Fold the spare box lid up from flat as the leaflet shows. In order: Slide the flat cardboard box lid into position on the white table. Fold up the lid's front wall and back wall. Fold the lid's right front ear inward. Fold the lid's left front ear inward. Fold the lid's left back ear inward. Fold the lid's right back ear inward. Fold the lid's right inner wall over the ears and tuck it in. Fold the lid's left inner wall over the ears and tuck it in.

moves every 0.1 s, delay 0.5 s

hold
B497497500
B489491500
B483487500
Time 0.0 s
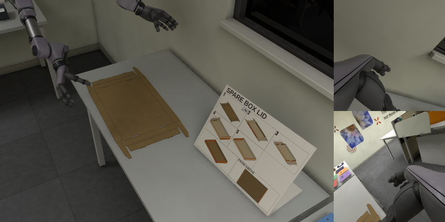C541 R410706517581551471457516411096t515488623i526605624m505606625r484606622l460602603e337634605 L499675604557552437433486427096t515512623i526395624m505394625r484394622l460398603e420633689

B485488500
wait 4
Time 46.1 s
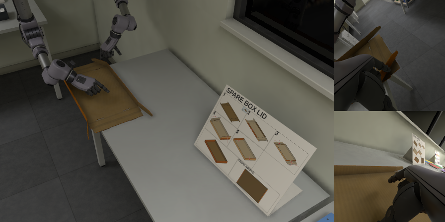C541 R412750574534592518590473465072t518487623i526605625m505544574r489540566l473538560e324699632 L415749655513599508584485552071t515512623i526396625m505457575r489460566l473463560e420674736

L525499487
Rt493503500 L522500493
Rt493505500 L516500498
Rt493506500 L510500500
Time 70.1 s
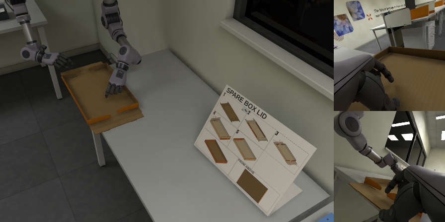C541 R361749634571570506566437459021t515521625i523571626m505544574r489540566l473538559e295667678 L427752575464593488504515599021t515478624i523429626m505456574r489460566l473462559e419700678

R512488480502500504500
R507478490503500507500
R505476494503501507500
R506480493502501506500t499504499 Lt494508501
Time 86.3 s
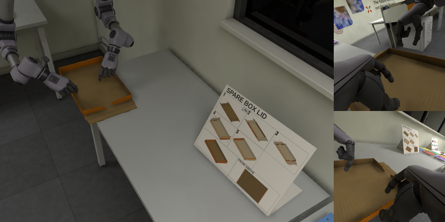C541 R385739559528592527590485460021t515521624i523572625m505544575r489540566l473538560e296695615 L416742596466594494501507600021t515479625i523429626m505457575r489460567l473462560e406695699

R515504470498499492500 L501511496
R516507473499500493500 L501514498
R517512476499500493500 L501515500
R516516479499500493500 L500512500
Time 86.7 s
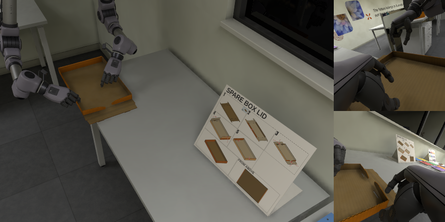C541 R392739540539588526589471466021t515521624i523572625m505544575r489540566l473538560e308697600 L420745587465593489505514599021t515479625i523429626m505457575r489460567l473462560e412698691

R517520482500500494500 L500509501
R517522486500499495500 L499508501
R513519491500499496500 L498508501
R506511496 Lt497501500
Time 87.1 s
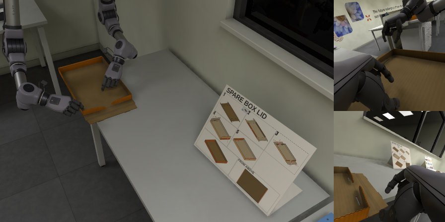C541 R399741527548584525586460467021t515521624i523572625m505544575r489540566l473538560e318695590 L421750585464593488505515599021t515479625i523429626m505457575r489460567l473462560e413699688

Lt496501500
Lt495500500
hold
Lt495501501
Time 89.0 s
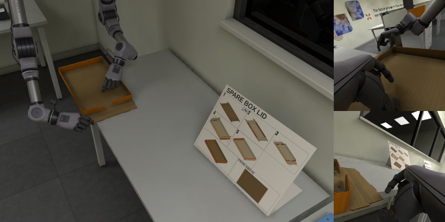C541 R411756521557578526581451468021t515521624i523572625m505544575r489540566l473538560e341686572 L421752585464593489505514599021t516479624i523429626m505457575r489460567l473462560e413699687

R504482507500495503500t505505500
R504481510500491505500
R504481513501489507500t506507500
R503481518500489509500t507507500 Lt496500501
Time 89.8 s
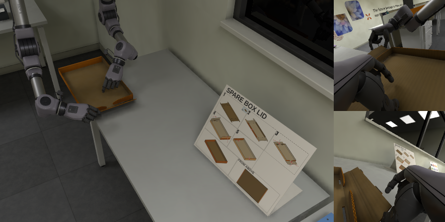C541 R418747527551581528586455475025t512518624i523572625m505544575r489540566l473538560e338691580 L421752585465593489505514599022t513479624i523429626m505457575r489460567l473462560e413699687

R494497516500497504500t503500500 Lt499498500
R495499514500499503500t501497500
R495501514500500502500t501495501 Lt500498500
R495503514500500502500t502493501
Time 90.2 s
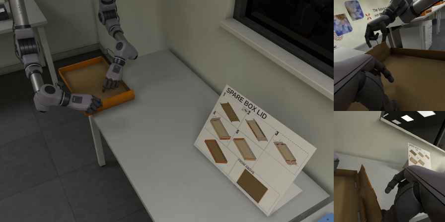C541 R419740535537587534593465489019t516524624i523572625m505544575r489540566l473538560e337693583 L422751585465593489505514599023t512480625i523429626m505457575r489460567l473462560e414699687

R495505512499500503500t503492501 Lt500497500
R495508512500501503500t504491501
R496510511501502504500t505489502 Lt499495499
R497512510501503504500t505488502 Lt499495499
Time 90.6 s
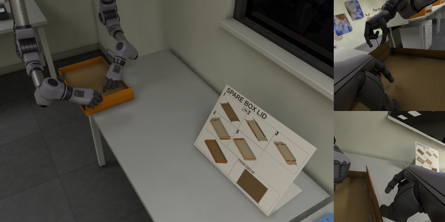C541 R417738541530589535595470493013t517529624i523572625m505544575r489540566l473538560e335695587 L422751585465593489505514599022t513480625i523429626m505457575r489460567l473462560e414699687

R498512508501503504500t505488502 Lt500495499
R498512507501504504500t505489502 Lt500494500
R499511504500504503500t504489501
R499511502500505503500t503490501
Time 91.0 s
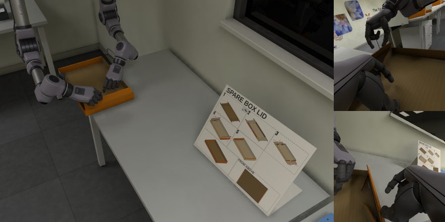C541 R416739544528590533596473493014t514528623i523572625m505544575r489540566l473538560e334696591 L422752585465593489505514599024t514481625i523429626m505457575r489460567l473462560e414699687

R499511502501505502500t502491501
R498509502501504501500t500492501 Lt500494500
hold
Rt498494501
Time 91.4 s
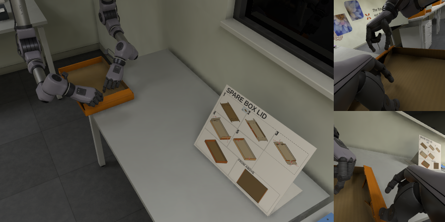C541 R416742546524592532597478489019t517523624i523572625m505544575r489540566l473538560e334697593 L422752585465593489505514599022t515480624i523429626m505457575r489460567l473462560e414699687

Rt497495501
R496505502500501500500t496498500i500499500 Li500502500
R494506501500505501500t496504499i499496500 Lt500498500
R493506500501510502500t497505499 L495506501t501488497i499511497m500500498r500500498l500500499
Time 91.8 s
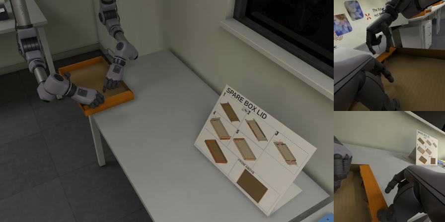C541 R417744546523592531597481483023t519519625i523572625m505544575r489540566l473538560e334697595 L422752585465593489505514599022t515479624i523429626m505457575r489460567l473462560e414699687

R493505499501513502500t497504500 L494494501t503473492i498524491m500500497r500500497l500500497
R495503499500513502500t497498500i500501500 L497480498498499501500t504461485i497534484m500500497r500500497
R498502499500512502500t498507499i499490498m500500498r500500498l500500499 L514472488498493501500t503471488m500500497r500500497l500500497
R500502499501512502500t499517495i498479493m500500497r500500497l500500497 L530477478498487500500t499516505i501483506m500500502r500500502l500500502
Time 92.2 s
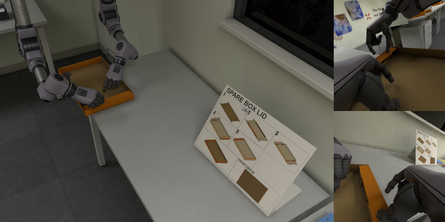C541 R417744546523592531597481482023t518519625i523571625m505544575r489540566l473538560e334697595 L422752585465593489505514599021t515479625i523429626m505457575r489460567l473462560e414699687

R500502498501513501500t501526491i498472488m500500497r500500497 L535483471498484500500t501518506i502481507m500500503l500500503
R499502498501514501500t498492503i501510503m500500501r500500501l500500501 L532489472499485501500
R498502500501514501500t498482505 L528496475501487501500i501494502
R498503500501514501500t498483505 L526501476502489500500t500502500i500499500
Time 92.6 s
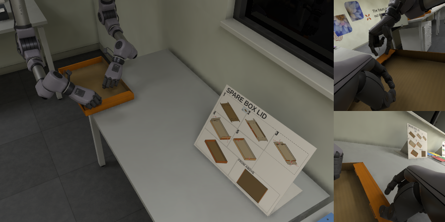C541 R415744546525593528593485467013t518528624i522568625m505544575r489540566l473538560e331699599 L421748585465593488505515599000t516458619i521450619m505456572r489460564l473462557e413699688

R497504500502515501500t497484503m500500501r500500501 L522505475504490501500
R496504499502514501500t496486503i500501500 L518508478505491501500i500501500
R497503500501509501500t495486502 L510506487504495501500
Rt495488501 L503503496
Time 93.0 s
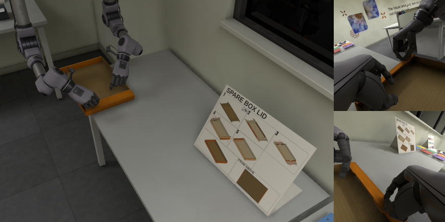C541 R415744545527593525586488451000t517542620i521553621m505544572r489540564l473538557e329699604 L433741575467592480485516598013t515473624i522433626m505457574r489460566l473462559e420700683

L500501501
hold
hold
Rt497494501 L498508500505499500500
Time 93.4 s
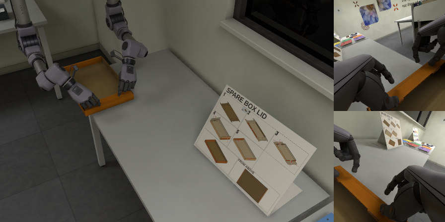C541 R415744544531593521574490434011t517529624i522567626m505543574r489540566l473538559e328700609 L443742565468593480471511595015t515475624i522432626m505456574r489460566l473462559e427701673

R498505501501500501500 L497516499509499501500
R500509502503501504500t497496501 L497518499507499501500
R503511502505502507500t500503500 L498518500
R504513502503502506500t502506499 L498517502501499499500
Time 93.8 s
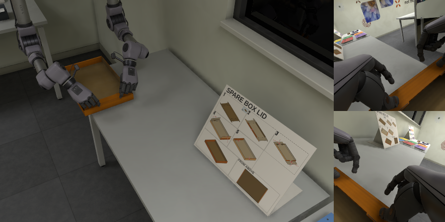C541 R415743544532593520572490431016t515524624i522567626m505543574r489540566l473538559e328700610 L444743564468593481470509595015t515475624i522433626m505456574r489460566l473462559e427700672

R501514501501502503500t503506499 L498518502t499499501
R499515500499502501500 L499514500t498497500
R500515500499501501500t501503500 L500511499500499499500t497496500
R501510499
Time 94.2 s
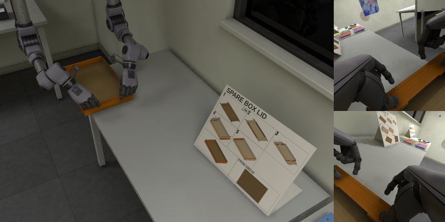C541 R414745544529593522572494431022t512518625i522567626m505543574r489540566l473538559e329700609 L444747563467594488469502595015t515475624i522433626m505456574r489460566l473462559e428700669

R500505499t499503500 L499504500499500499500
Lt498497499
Rm500501502 Lm500500502
Ri500498500 Lt499497499i500503499
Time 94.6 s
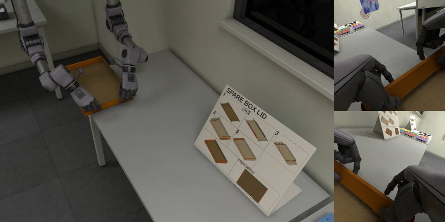C541 R415751545525594524570499429016t515524624i522567626m505543574r489540566l473538559e332700609 L444752563468594489468500595016t516476625i522433626m505456574r489460566l473462559e427700668

R499503501499501499500t499502500i499495500m500500502 Lt500499500i500507500
Rt499501500i499495500m500500502 L499503501499499500500t500492498i499508498m500500501
R499503501499501498500t500502500i500499500 L499503502498499500500m500499500r500500499l500500499
R499503501499500498500t500510498i499493498m500501500r500500499l500500499 L499503502497500500500t500489498i499508497m500500499r500500498l500500498
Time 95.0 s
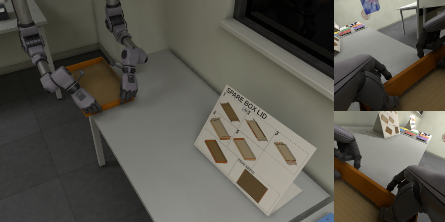C541 R415752545524594523570499429016t516524625i522568626m505543572r489540566l473538559e332700609 L444752563469594488467502594015t515474625i522433626m505457573r489460566l473462559e427700668

R499503502498500498500m500500499r500500498 L499502502m500500499
R500503501498500498500t500511498i499492498l500500498 L500502501498501499500i499509498m500500499
R505503499i499491498m500500498 L505502498t500489498i499511497m500500498r500500499l500500499
R511503495t500511498i499490497r500501499 L511502495
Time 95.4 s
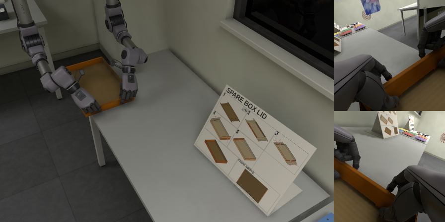C541 R415752545525594522569498428015t516524625i522565626m505543573r489540566l473538559e332700610 L444752563470594486466503594013t515474624i522435626m505457573r489460566l473462559e426700668

R518503492t500513497i499489496r500501498l500500499 L518502491t500487497i499512496r500499498
R522503490500501499500t500515496i499488496m500500499 L522502489499501500500t500486496i499513496m500500499l500499499
R522503490 L523502489t500484496i499514496
R522503490t500516496i499486495m500500499r500500499l500501499 L523502489i499515495m500500499r500500499
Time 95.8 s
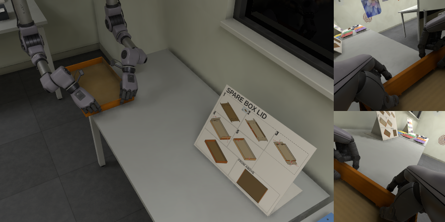C541 R415752545528594520569495428013t516526625i522564626m505543572r489540564l473538558e331700611 L444752563470594484467505594013t516473624i522434626m505456572r489460564l473462557e426700669

R522502490 L523501489t500483495i499515494m500500499l500500499
R521502491499501500500t501516495i499484494m500500499 L522501489499501499500t500482495i499517494
R519502492t501517495i499483494m500500499r500500499l500500499 L520502490t500481494i499517494m500500499
R515503494t501518495i499482493m500500499 L515502493t500480494i499518493r500500499
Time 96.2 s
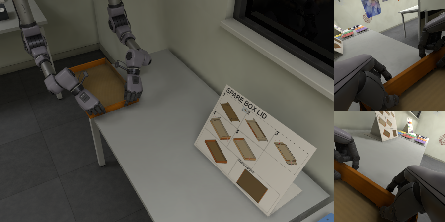C541 R422752541528594520568495427010t516528624i522563625m505544570r489541562l473538557e336699607 L451753559470594484468505594010t516472624i522436625m505456570r489459562l473462556e432700666

R508502497t501519495i499481493m500500499 L509502496t500479493i498520492m500500499l500500499
Rt501520494i498480492m500500499
Rt501520493i498479491m500500499r500500499 Lt500477492i498522491
Rt501520493i498477490m500500499l500500499
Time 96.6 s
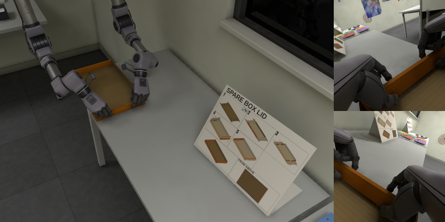C541 R431752537528594520567495426009t516529624i522563625m505544569r489541561l473539556e344697602 L460752554470594484468506595009t516471624i522437625m505456569r489459561l473462555e439698660

R500502501 Lt501476492i498524490m500500499r500499499
Rt501522492i498475489m500500499r500501499 Lt501475491i498525489l500499499
L500501501
Rt502524491i498474488m500500499l500501499 Lt501473490i498527488m500499499r500500499
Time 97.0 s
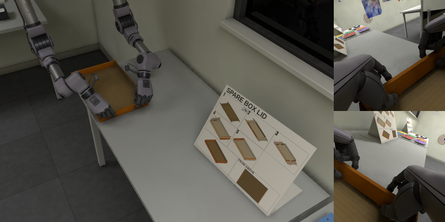C541 R434752535528594519567495426008t516531624i522563625m505544568r489541561l473538555e347696599 L463753553470594484468506595008t515470624i522437625m505456568r488459560l473462554e442697657

Rt502525490i498473487
Rt502526490i498472487m500500499r500500499 Lt501471488i497528486
Rt502527490i498471486 Li497529486m500500499l500500499
R500501501t502528489i497470485 L500500501t502470487i498530485r500500499
Lt502469487i497531484m500500499
Rt502530487i497468483m500501499l500500499 Lt502469486i497532483
L500500501t502468485i497533482m500500499
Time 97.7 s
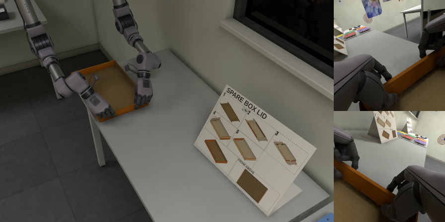C541 R434753535528594519567495426007t516531624i522562625m505544567r488542559l472539553e347696599 L463753553470594484468506594008t515469624i522438625m505456566r488458559l472461553e442697657

Rt503531486i497467482r500500499
Lt503467485i497534481r500499499
Rt504531486i497467481m500500499r500501499 Lt504468485i497534481m500500499l500499499
R499500500t504530486 L501500500500501500500t504469485
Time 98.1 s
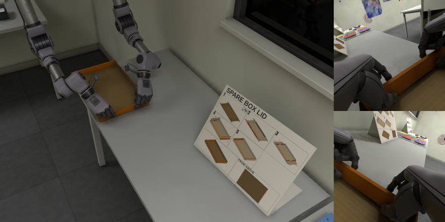C541 R434753535528594519567495426006t515531624i522562625m505544566r488542558l472539553e347696599 L463753553470594484468506594007t515468624i522438625m505456565r488458558l472461553e442697657

Rt504531485i497469481m500500499l500501499 Lt504469484i497532481
Rt504532484i497468480m500500499r500500499 Lt505467483i497533480r500500499
Rt504532483i497467479
Rt505533482i497466478m500500499
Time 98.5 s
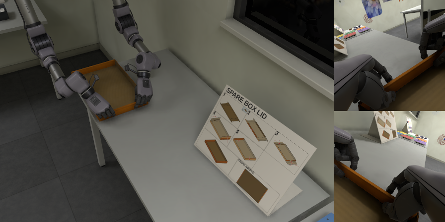C541 R434753536528594519567495426000t515536622i521556623m505545565r488542558l472539552e348696599 L463753553470594484468506594000t514463622i521443624m505456564r488458557l472461552e442697657

Lt505467482i497533479m500499499l500500499
hold
hold
hold
R500499500
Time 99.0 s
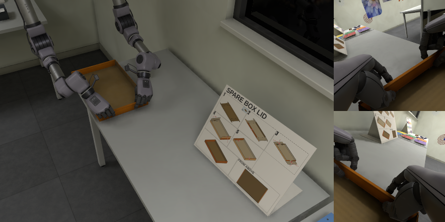C541 R434753536528594519567495426000t515537622i521556624m505545563r488543556l472540551e347696600 L463753553470594484468506595000t514463622i521443624m505455563r488457556l472460551e442697657

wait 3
R499500498t502518493i498481491 Lt502482493i498518491
R498500497t500501500i500499500 L500500499500502500500t500501500i500501500
R497500497499497499500t500499500i500501500 L500499498499504499500i500499500
R498499497499496499500 L500499498499504499500
R499498499500497498500t500500499i500500499 L499498499498502501500t500500499i500500499
R500496501501500496500t499500499 L498496500497500503500
R500495503501502494500t499496500i500504500m500500501 L497495502496498504500t499504500i500497500m500500501
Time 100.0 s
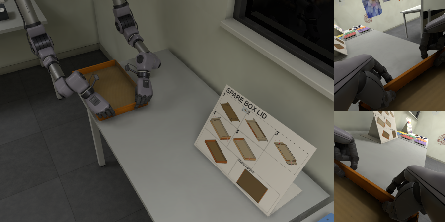C541 R434753536529594519567495426000t515537622i521556624m505545563r488543556l472540551e347696600 L463753553470594484468506595000t514463622i521443624m505455563r488457556l472460551e442697657

R500496504501503493500t499489501i501511501m500499505r500498505l500498504 L497495502495497505500t500511501i501490500m500501505r500502505l500501504
R499498505501503493500t500485501i501515501m500500506r500497506l500499504 L496497504494496505500t501515502i502485501m500500506r500501505l501503505
R497499505501503493500t500486501i501514501m500500506r500498506l500499505 L496499505494496505500t501514501i501486501m500500506r500501505l501502506
R496500506501503494500i501507501m500500506r500500505l500499504 L496500506495497504500i501493501m500500505r500501505l500501505
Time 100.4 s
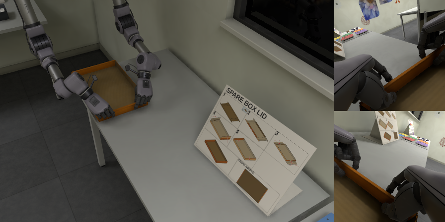C541 R434752535529594519570493428003t516534623i522559624m505545563r488543556l472540551e347696598 L463752552469594483472508596003t514466623i522440625m505455563r488457556l472460551e443696657

R496501506501503495500m500499505l500499504 L497502506497498503500t500504500m500501504r500501505
R498503504t500499500 L498503504m500501504l500500502
R500505502r500500501 L498506502
R500507502r500500501 L498507501
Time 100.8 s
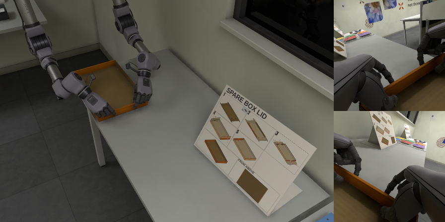C541 R434750536538590520566488426017t514524623i522569625m505544567r489540560l473539554e345697601 L461750553464590476467512594017t514475623i523430625m505455567r488459560l473461554e441697660

R499508503l500500501 L498508502l500500501
Rr500500502 L498508503500500501500
Lr500500502
Rr500500503l500500502 Ll500500502
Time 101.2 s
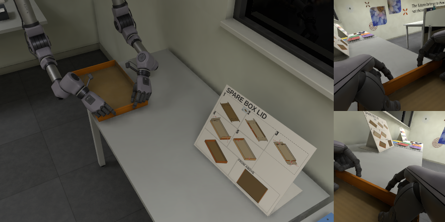C541 R432751538545587519562485423029t514516624i523576626m505543574r489540565l473538559e342698605 L460751555461587470464515592029t514484624i523423626m505456573r489460565l473462559e440698663

R498507504
R498505504t500499501i500501500r500500503 L498504503t500502501i500498500r500500502
R498493504t501496501i501505500 L497492503t501506501i501495500r500500503
R497479505502498499500t501492500i501508499l500500501 L497478505500501502500t501509500i501492500
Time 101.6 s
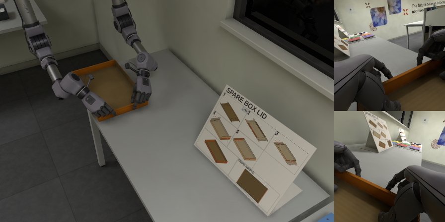C541 R433751538545588518562484423029t514516624i523576626m505543574r489540565l473538559e342698605 L460751555463588470464516592029t514484624i523423626m505456574r489460565l473463558e439698663

R492467507498495497500t500490500i501510500 L499466511496504500500t500511500i501490500r500500501
R485464508494492495500t500489500i501511500r500500499l500500499 L501465518493508497500t500511500i501489500r500500499l500500499
R480466512491490494500t500489500i501511500 L500466523491510495500t500511500i501489500r500500498
R479468513491490494500t500489500i501511500 L499468525490510495500t500510500i501489500
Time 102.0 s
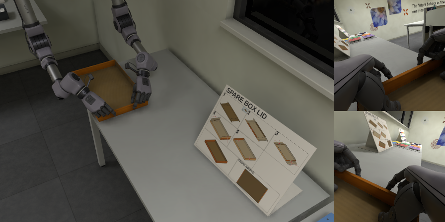C541 R432751538545588517562484423029t514516624i523577626m505543574r489540566l473538560e342698606 L460751555463588470463517592030t515484624i523423626m505456574r489460565l473463559e439698664

R478467513491490494500t500489499i501510499r500500499 L499467526490510496500t500510499i501490499
R476466515492490494500t500490499i501509499 L499466529490510496500t500509498i501492499
R473468517492491493500 L498467531490509496500
R472469518493491493500 L498469533490509497500
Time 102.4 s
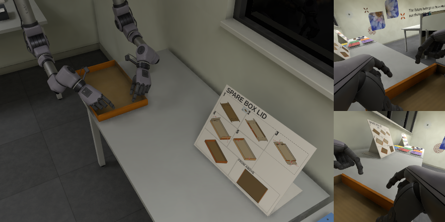C541 R429740541546587517566479428046t515505625i524588626m505543574r489540568l473538560e337700609 L460740559463587468469521593048t515496625i524411626m505456574r489460568l473463560e440699670

R471469519493491493500 L498469534490509497500
R474471517493492493500 L499471532490508498500
R483482510496495495500 L500482520494505499500
R493493504
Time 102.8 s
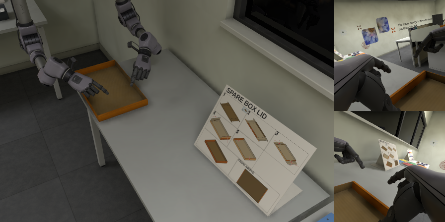C541 R420726546551585513573465441067t515491624i526602625m505543574r489540566l473538560e327701614 L459726570464585461484536592067t515509624i526397625m505456574r489460566l473463559e443698683

hold
L500500499
hold
hold
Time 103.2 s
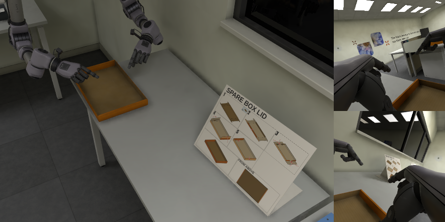C541 R409713553558581510575452455071t515488623i526605625m505543574r489540566l473538560e313699618 L458713583463581454496549587071t515512623i526396625m505456574r489460566l473463559e449693699

hold
R501501500 L500501501
L500501501
hold
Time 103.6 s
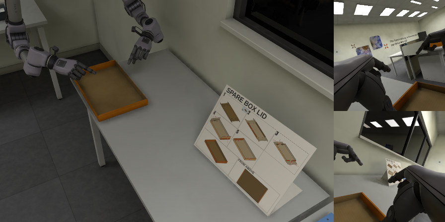C541 R407711554560580511575450456071t515488623i526605625m505543574r489540566l473538560e310699618 L458711585462580453498550586071t515512623i526396625m505456574r489460566l473463559e450692701

hold
hold
hold
hold
